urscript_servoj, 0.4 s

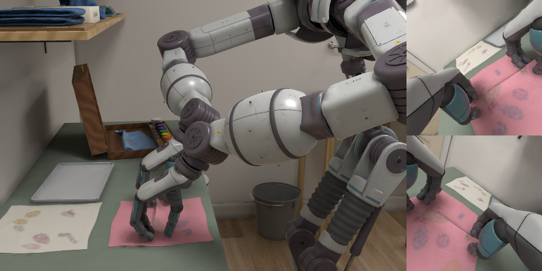R joints 94 8 -108 102 32 -83 106, 586 200 25, 0 0 -100, 100 1 0, 21, tips 21 37 153, 30 79 155, 6 78 155. L joints 63 76 -73 116 34 -43 57, 591 386 25, -1 0 -100, -100 8 1, 21, tips 21 -38 153, 30 -79 155, 6 -79 155. Torso joints 498. Base. Camera 591 1367 553, -10 -95 -29, -99 11 0
servoj([1.6425, 0.1387, -1.8876, 1.7813, 0.5596, -1.4468, 1.8574]) # right
rq_move(210) # right
set_thumb([0.021, 0.037, 0.153]) # right
set_index([0.030, 0.079, 0.155]) # right
set_middle([0.006, 0.078, 0.155]) # right
servoj([1.1001, 1.3305, -1.2797, 2.0263, 0.5954, -0.7534, 0.9905]) # left
rq_move(210) # left
set_thumb([0.021, -0.038, 0.153]) # left
set_index([0.030, -0.079, 0.155]) # left
set_middle([0.006, -0.079, 0.155]) # left
set_torso([0.498])
set_base([0.000, 0.000, 0.0000])

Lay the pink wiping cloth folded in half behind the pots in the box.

servoj([1.6410, 0.1388, -1.8869, 1.7885, 0.5586, -1.4535, 1.8604]) # right
rq_move(197) # right
set_thumb([0.021, 0.033, 0.153]) # right
set_index([0.030, 0.083, 0.155]) # right
set_middle([0.006, 0.083, 0.155]) # right
servoj([1.0952, 1.3394, -1.2787, 2.0366, 0.5920, -0.7527, 0.9960]) # left
rq_move(194) # left
set_thumb([0.021, -0.033, 0.153]) # left
set_index([0.030, -0.084, 0.155]) # left
set_middle([0.006, -0.084, 0.154]) # left
set_base([0.000, 0.000, 0.0001])
